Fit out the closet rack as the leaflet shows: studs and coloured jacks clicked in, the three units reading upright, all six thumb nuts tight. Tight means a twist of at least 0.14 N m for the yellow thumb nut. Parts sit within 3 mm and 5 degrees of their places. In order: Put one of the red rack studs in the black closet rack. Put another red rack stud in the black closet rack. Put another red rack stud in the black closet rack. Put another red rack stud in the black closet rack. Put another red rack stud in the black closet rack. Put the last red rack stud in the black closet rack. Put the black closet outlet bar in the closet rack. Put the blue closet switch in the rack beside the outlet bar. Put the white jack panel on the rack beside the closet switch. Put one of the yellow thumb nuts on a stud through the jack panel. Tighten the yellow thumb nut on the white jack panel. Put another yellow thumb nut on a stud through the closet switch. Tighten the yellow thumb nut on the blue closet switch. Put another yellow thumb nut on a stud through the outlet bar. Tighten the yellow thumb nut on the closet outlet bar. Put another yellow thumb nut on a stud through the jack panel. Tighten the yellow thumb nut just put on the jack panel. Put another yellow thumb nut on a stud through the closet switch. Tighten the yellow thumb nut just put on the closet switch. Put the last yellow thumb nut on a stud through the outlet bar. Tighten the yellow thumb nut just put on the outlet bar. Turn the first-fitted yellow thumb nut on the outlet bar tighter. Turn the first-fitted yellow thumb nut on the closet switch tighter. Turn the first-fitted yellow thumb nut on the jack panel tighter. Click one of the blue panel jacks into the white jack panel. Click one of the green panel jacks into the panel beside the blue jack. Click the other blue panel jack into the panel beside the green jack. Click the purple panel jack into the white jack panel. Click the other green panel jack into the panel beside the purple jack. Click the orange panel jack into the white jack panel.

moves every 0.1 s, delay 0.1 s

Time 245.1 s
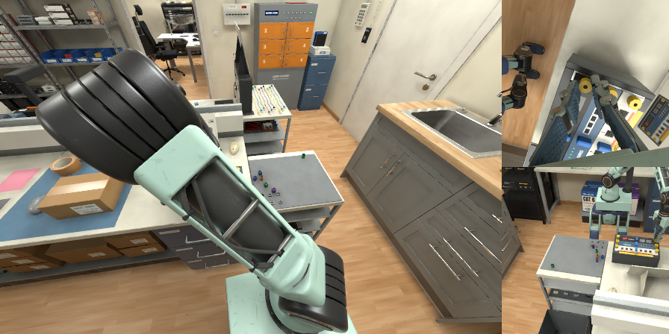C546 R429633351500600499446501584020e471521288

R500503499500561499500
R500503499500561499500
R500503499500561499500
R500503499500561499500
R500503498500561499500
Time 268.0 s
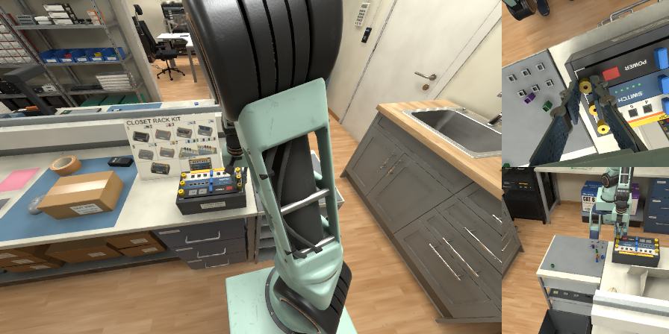C546 R487634359500600501401500512019e499507293

R501500500500557500500
R501500500500558500500e483505496
R501500500500558500500
R501500500500558500500
R501500499500558500500
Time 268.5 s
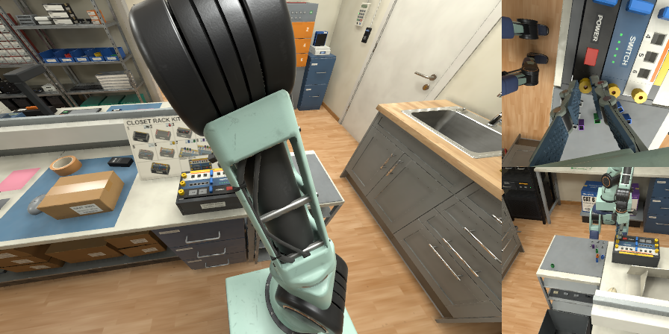C547 R487634359501600500462500593019e491510291

R501500499500557499500e477509493
R501500499500557499500
R501500499500546499500
R501500498500530499500
R501500498499517500500
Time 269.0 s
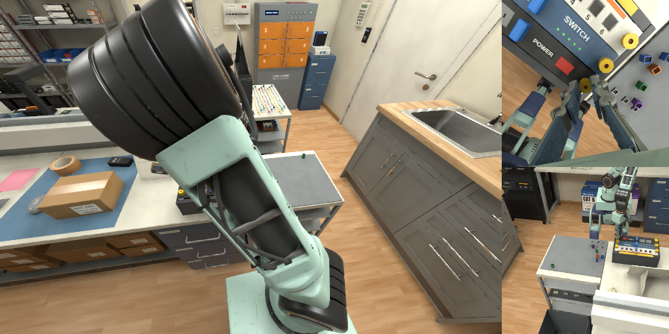C547 R487634360501600500552500585019e481514288

hold
hold
R500500500500500500500
hold
hold
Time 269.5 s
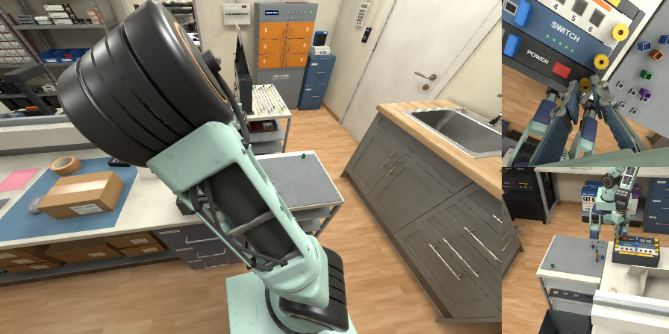C546 R487634360501600499560500580019e480514288

hold
R500500500500500500510
R500500500500500500509
hold
hold
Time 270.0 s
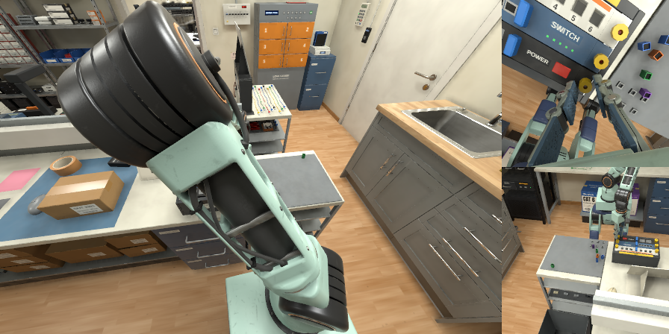C546 R487634360501600499560500580028e480514288

hold
R500496500
R500489500500501500500
R499488503500492500503
R499491507499478500500
R499496509499464499500
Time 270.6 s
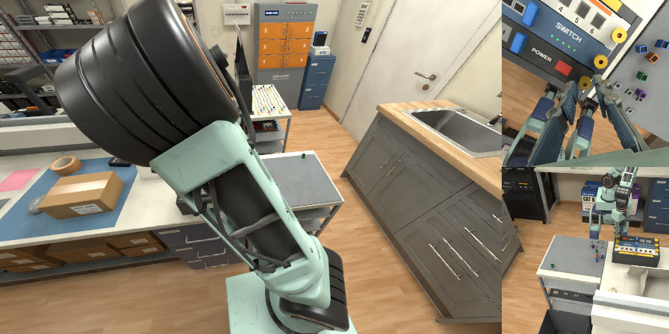C546 R487630361501600499547500588031e483513288

R499498509500453500500
R499499507500448500500
R499499507500447500500
R499499506500446500500
R499500506500446500500
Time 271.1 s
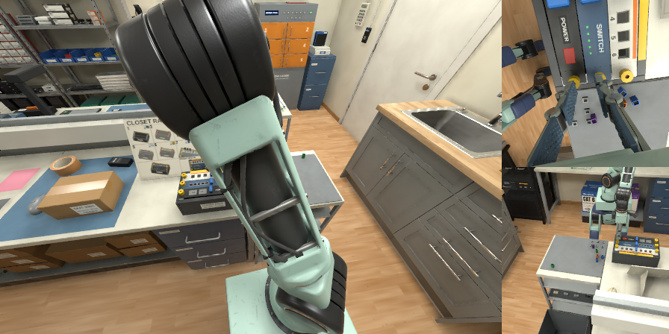C547 R487629365502600500455501589031e492510293

R500500506500446500500e510498507
R499500506499447500500
R499501506499446501500
R500501507500446501500
R500504507500453500500
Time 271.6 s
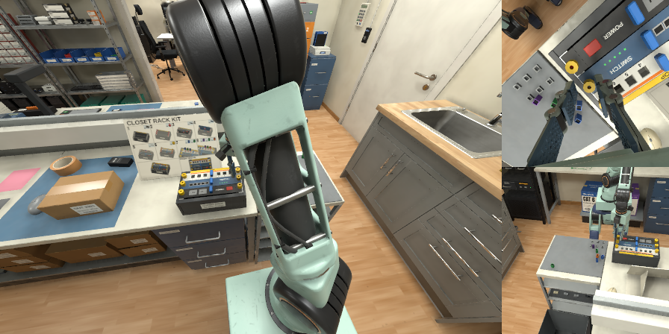C547 R486630368500600500400500508031e498509297

R498508506500463500500
R499511505500476500500
R500509503500490500469
R500506500
hold
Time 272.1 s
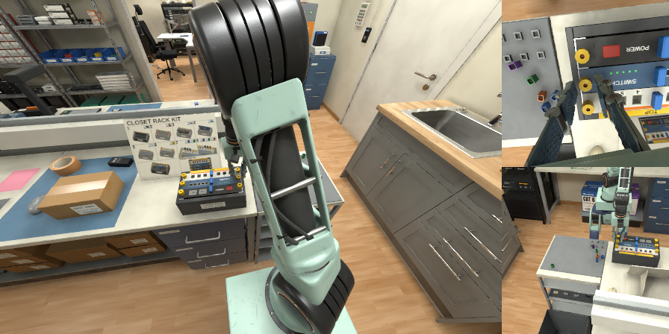C546 R486634371501600500404500471023e498511302

hold
hold
hold
hold
R500500500500514500500
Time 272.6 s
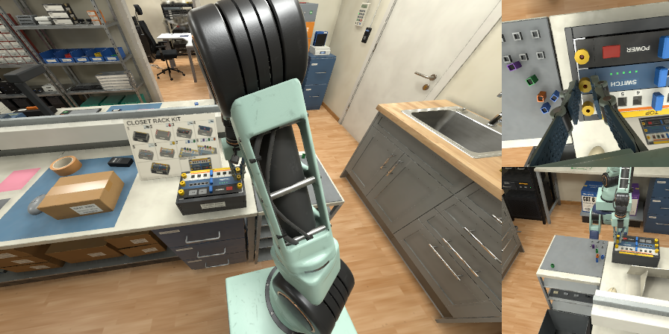C546 R486634370500600500404500471019e498511302

R500500500500538500500e489503496
R500500500500553500500
R500500500500557500500
R500500500500557500500
R500500500500558500500e481506494
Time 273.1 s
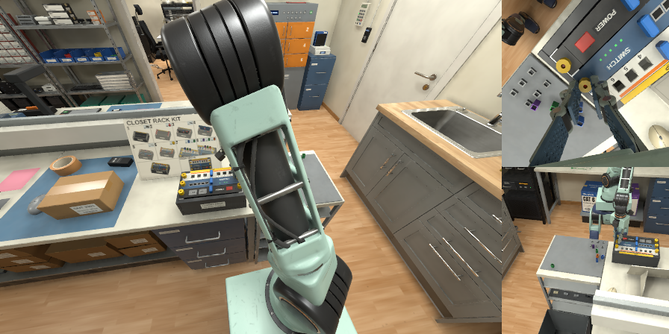C546 R486634370500600499417501556019e491512300

R500500500500558500500
R500500500500558499500
R500500500500557499500
R500501500500557499500
R500500500501549500500
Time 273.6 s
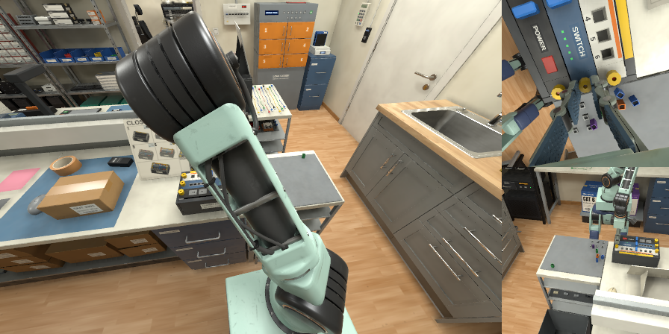C546 R486634371500600499510501600019e481517297

R499500500501534500500e485508495
R500500500500520500500
hold
hold
R500500499500501500510
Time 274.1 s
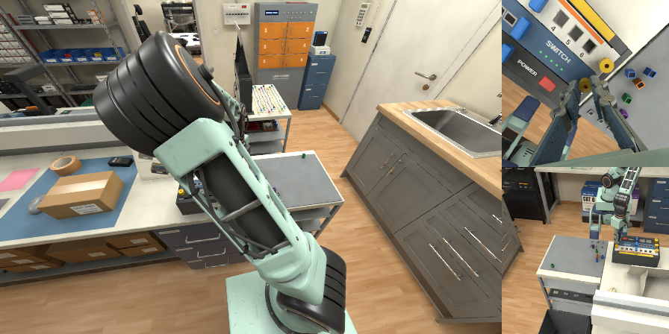C546 R486634371500600499541501591019e477519296

R500500499500501499509
hold
R500500500500501500500
hold
R500496500
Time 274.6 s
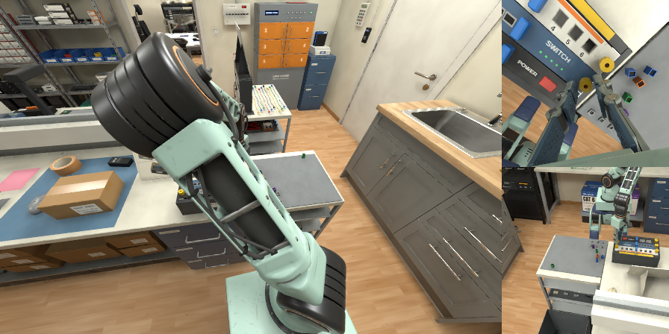C546 R486634370501600499542500591028e477519296

R499490500
R499488504500492500500
R499491509500481500500
R499495511500469500500
R499497509500458500500
